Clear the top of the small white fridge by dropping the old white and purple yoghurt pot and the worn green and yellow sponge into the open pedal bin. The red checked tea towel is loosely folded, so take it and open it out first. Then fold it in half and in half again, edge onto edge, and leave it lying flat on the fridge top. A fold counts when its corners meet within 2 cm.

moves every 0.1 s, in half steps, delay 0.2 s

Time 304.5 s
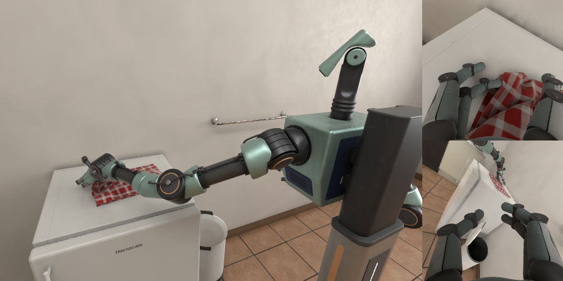C520 R586620482402512487482430569030t500476645i512523647m488523646e689624425 L369631471440561553556484581082t500593635i512479646m488508633e476594405

hold
hold
L502496499
hold
L504494498
L509488500
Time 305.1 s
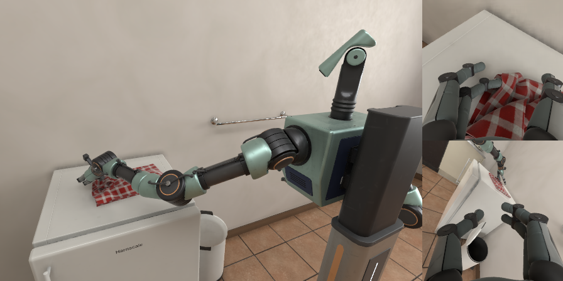C520 R586620482402512487482430569030t500476645i512523647m488523646e689624425 L370629471440561553556484581082t500593635i512479646m488508633e476594403

L516482500
L515484499
L512492496
L508508494
L503520494
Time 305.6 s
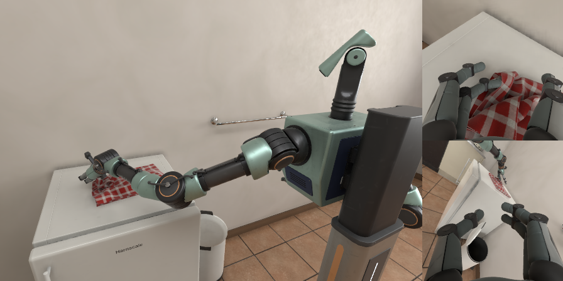C520 R586620482402512487483430569030t500476645i512523647m488523646e689624425 L373627471440561553556484581082t500593635i512479646m488508633e476594399

L499526494
L497522495
L496518497
L497514499
L499508498
